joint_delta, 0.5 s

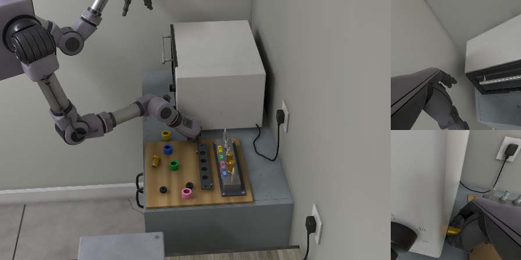R joints 8 0 84 -8 -50 50, 564 -269 3, 24 35 -91, 78 -63 -4, 6, tips 15 31 125, 22 61 126, 5 43 72, -11 40 64, -27 38 58. L joints 44 -13 97 -14 -103 -2, 617 192 328, 0 0 -100, -100 0 0, 96, tips 15 12 123, 26 -105 124, 5 -106 125, -16 -106 122, -40 -102 103. Torso joints 697. Base. Camera -442 -1766 1354, 45 66 -59, 82 -57 0

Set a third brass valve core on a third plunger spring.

R495507535510470494496t500503500i500498500m500500499r500500499l500500500 B500500500
